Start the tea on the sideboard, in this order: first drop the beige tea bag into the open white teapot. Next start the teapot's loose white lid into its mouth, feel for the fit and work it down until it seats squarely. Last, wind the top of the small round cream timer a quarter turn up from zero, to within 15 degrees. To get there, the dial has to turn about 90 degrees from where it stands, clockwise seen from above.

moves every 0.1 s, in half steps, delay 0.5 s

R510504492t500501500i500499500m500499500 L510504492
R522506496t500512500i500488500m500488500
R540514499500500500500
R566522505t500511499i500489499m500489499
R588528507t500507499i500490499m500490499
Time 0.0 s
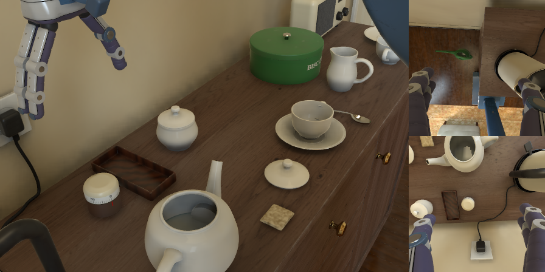C535 R459569377498600501440500420126t500425646i512574647m488574647e529509325 L391569287498600501560500580126t500575645i512426647m488426647e461509235

R600530509t500506500i500489500m500489500
R607534511t500506500i500488500m500488500 L510502494
R608536512t500506500i500488500m500488500
R608540512499502498500t500507500i500488500m500488500
R607544511t500508500i500495500m500495500
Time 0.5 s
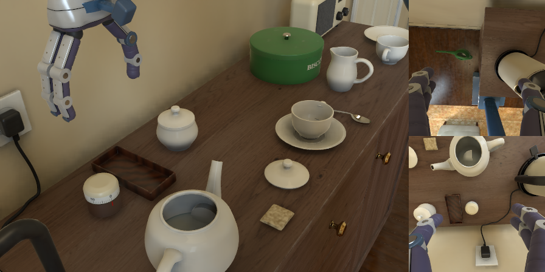C535 R467572378498600501440500420105t500438646i512560647m488560647e534504324 L391569287499600501560500580126t500575645i512426647m488426647e461508234

R607548511t500509500i500495500m500495500
R604554509500500496500t500509500
R602562510t500498500i500498500m500498500
R598570510500502496500t500505500i500492500m500492500
R591578508t500503500i500499500m500499500
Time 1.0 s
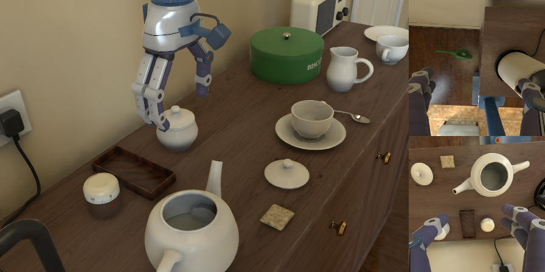C535 R493582381498600500440499420079t500447646i512543647m488543647e556495329 L392569287499600501560500580126t500575645i512426647m488426647e461508234

R584586506499502496500t500509499i500494499m500494499
R572594504t500503500i500503500m500503500
R559594503
R543586501500502496500
R529570497
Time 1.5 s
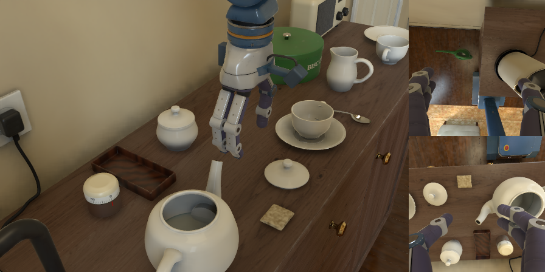C535 R517598384499600500440499420066t500455646i512538647m488538647e581501342 L392569287499600501560500580126t500575645i512426647m488426647e461508234

R519548495
R515528494
hold
hold
R513496495
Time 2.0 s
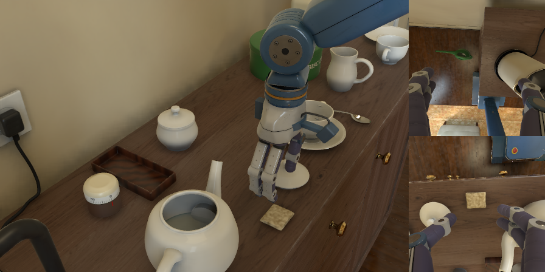C535 R529622385500600499440499420063t500459646i512540647m488540647e596519355 L392569287499600501560500580126t500575645i512426647m488426647e461508234

hold
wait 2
R517496494
hold
R515496494
hold
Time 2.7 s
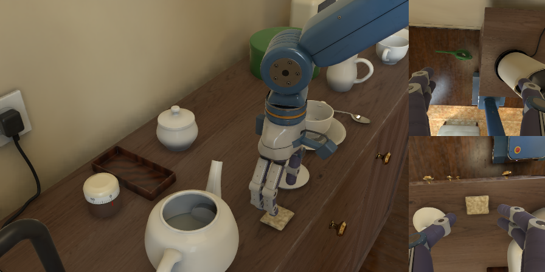C535 R529627385500600500440500420064t500459646i512540647m488540647e594521357 L392569287499600501560500580126t500575645i512426647m488426647e462508234

hold
R513500495t500501500i500499500m500499500
R513516495t500506500i500496500m500496500
R513532495t500501500i500499500m500499500
R512544493t500508499i500494500m500494500
R510546494499498498500t500499500i500499500m500499500
R510538494i500501500m500501500
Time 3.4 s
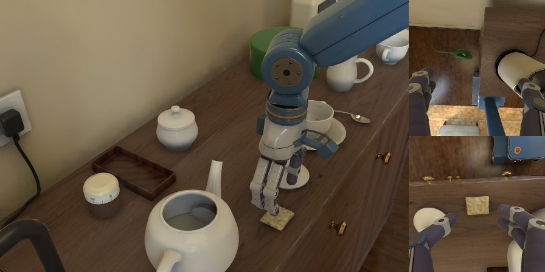C535 R530627385500600500440500420064t500459646i512540647m488540647e594522357 L392569287499600501560500580126t500575645i512426647m488426647e462508234

R511524496500500500500i500502500m500502500
R513510495
R513502495
hold
hold
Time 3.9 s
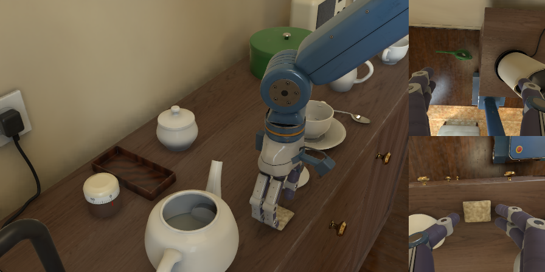C535 R529636385501600500440500420054t500465645i512536647m488536647e589523359 L392569287499600501560500580126t500575645i512426647m488426647e462508234

Rt500501500i500499500m500499500
Rt500505500i500495500m500495500
hold
Rt500505500
Rt500505500i500495500m500495500
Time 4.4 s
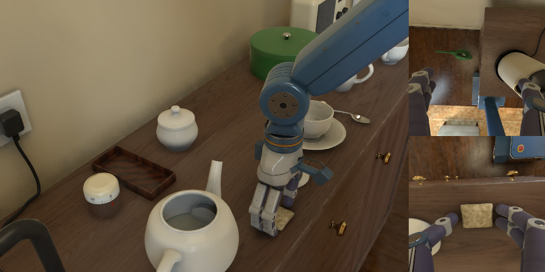C535 R529639385500600500440500420059t500461646i512537646m488537646e586524359 L392569286499600501560500580126t500575645i512426647m488426647e462508234

Rt500505500i500495500m500495500
Ri500495500m500495500
Ri500499500m500499500
Rt500506499i500496500m500496500
Rt500508498i500495499m500495499
Ri500494499
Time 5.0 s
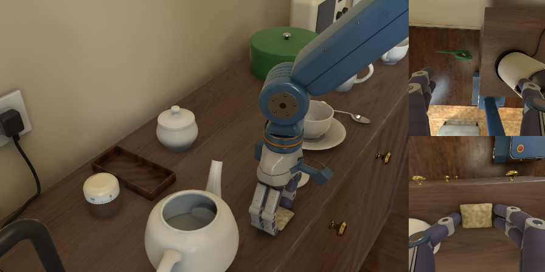C535 R529639385500600500440500420050t500466646i512534647m488534646e586524359 L392569286499600501560500580126t500575645i512426647m488426647e462508234

Rt500506499i500494499m500494499
Rt500503500i500497500m500497500
Rt500501500
hold
R513496495t500499500
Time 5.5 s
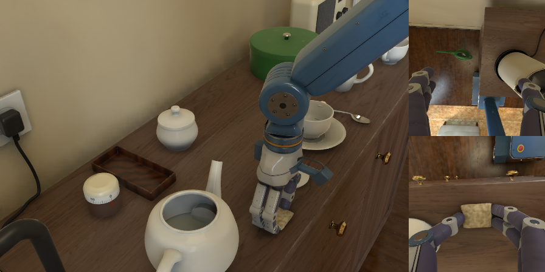C535 R529640385500600500440500420038t500474645i512529646m488529646e586524359 L392569286499600501560500580126t500575645i512426647m488426647e462508234

R513484495
R513464495i500499500
R510438492m500500501
R506418489
R499406485
R488400481t500499501i500500501
R475404473
R459410466
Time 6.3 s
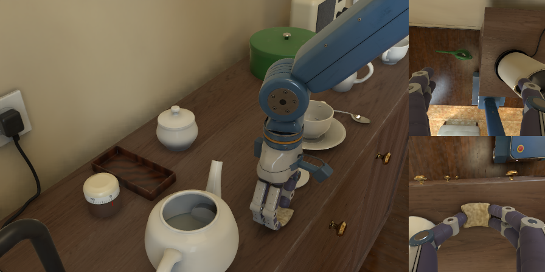C535 R529637385501600500441500420034t500475645i512526646m488526646e588523359 L392569287499600501560500580126t500575645i512426647m488426647e462508234

R443428458t500501500i500499500
R428446451
R419468445499500503500m500499500
R415482445
R422496448
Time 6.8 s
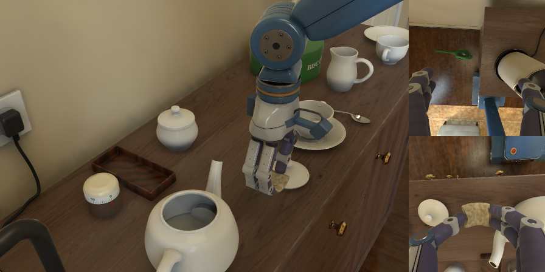C535 R524614382501600500440501420036t500474645i512527647m488527647e590512351 L392569287499600501560500580126t500575645i512426647m488426647e462508234

R433508453t500501500
R450516465
R471524479
R490522491t500501500
Rm500499500
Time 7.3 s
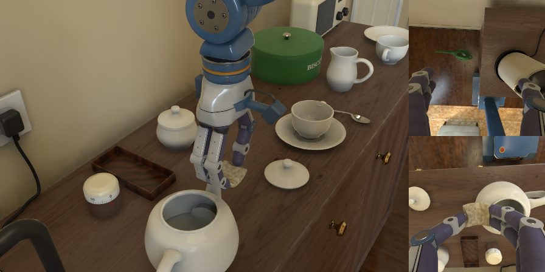C535 R505602370501600500440501420035t500474646i512526647m488527647e565495332 L391569287498600501560500580126t500575645i512426647m488426647e462508234

hold
Ri500499500
Rt500501500
hold
Ri500499500
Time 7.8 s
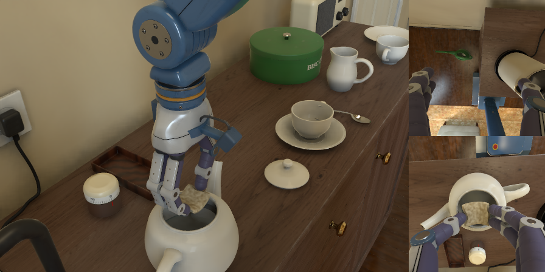C535 R493606362501600500440500420035t500475646i512526647m488527647e549495324 L391569287499600501560500580126t500575645i512426647m488426647e462508234

R506498500m500499500
Rt500501500i500499500
hold
Ri500499500
Rm500499499
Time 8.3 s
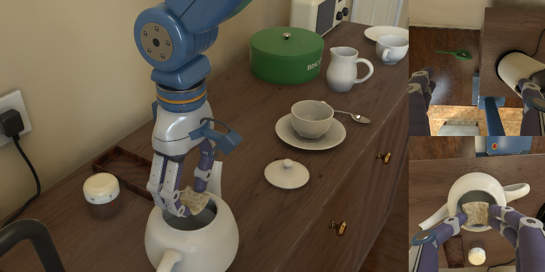C535 R493606362500600500440500420034t500475646i512526647m488526647e549495324 L392569287499600501560500580126t500575645i512426647m488426647e462508234

R504500499
R502504499t500497500i500503500m500503500
R502508499t500490500i500509500m500509500
R502510499t500486500i500512500m500512501
Rm500510500
R504502499
hold
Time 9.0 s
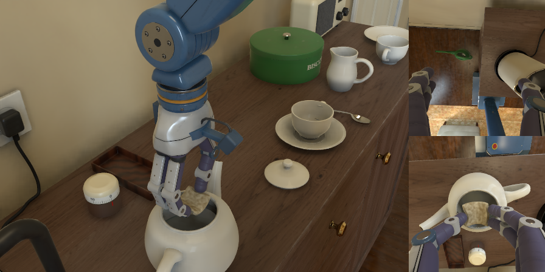C535 R494606363500600500440500420032t500476646i512525647m488525646e549495324 L392569287499600501560500580126t500575645i512426647m488426647e462508234

hold
hold
hold
hold
R508478505t500506500i500494500m500494500
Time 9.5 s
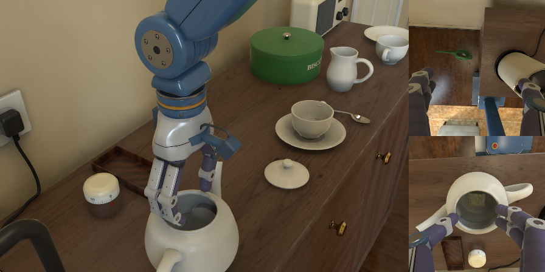C535 R493609363500600500440500420058t500462646i512537647m488537647e548496325 L392569287499600501560500580126t500575645i512426647m488426647e462508234

R516458515t500502500i500499500m500499500
R534452534502492499500t500505499i500496499m500496499
R555460554502486499500t500506500i500494500m500495500
R570476570500480500500i500495500
R577492578500478500500t500505500i500495500m500495500
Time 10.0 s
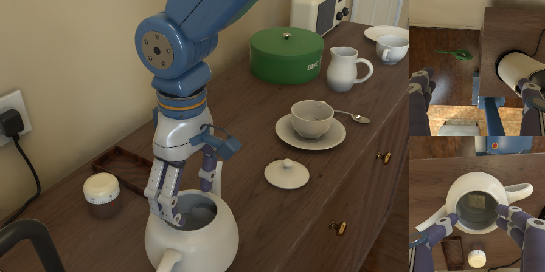C535 R493608363500600500441500420058t500462646i512537647m488538647e548496325 L392569287499600501560500580126t500575645i512426647m488426647e462508234

R578504581501478497500t500504500i500495500m500495500
R581508583501476497500t500502500i500498500m500499500
R581512578501476497500t500505499i500496499m500497499
R583518577501478497500t500502500i500498500m500499500
R582526576501478497500t500500499i500499500m500498500
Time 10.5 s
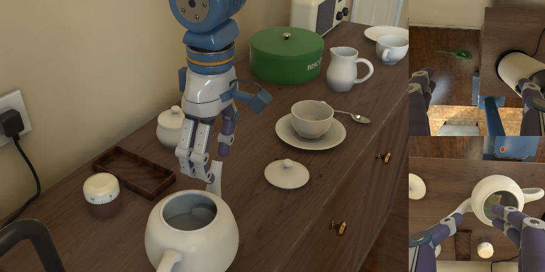C535 R502600373499600500448499415045t500469646i512531647m488532647e563495333 L392569286499600501560500580126t500575645i512426647m488426647e461508234

R582532574501478497500t500498500
R578542569501476497500
R570550561501478497500
R556558547501482497500
R542558531501488497500
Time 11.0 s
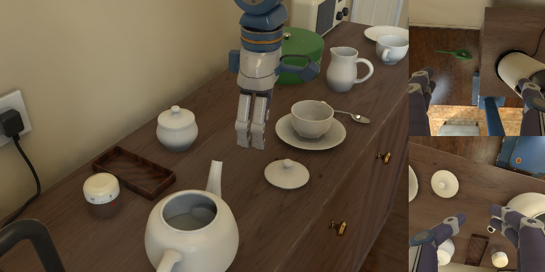C535 R520603393499600499467499406035t500474645i512526646m488528646e584508349 L392569287499600501560500580126t500575645i512426647m488426647e461508234

R529550515
R518536502502498499500
R513516495
hold
hold
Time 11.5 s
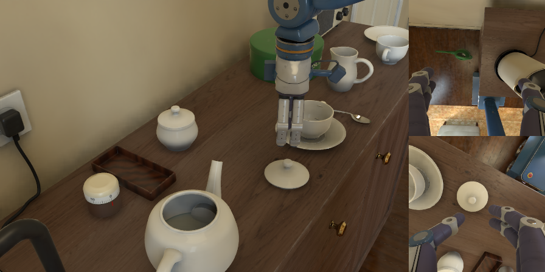C535 R536614411500600499485499401036t500473645i512526647m488526646e593522357 L392569287499600501560500580126t500575645i512426647m488426647e461508234

hold
hold
hold
R510496492
hold
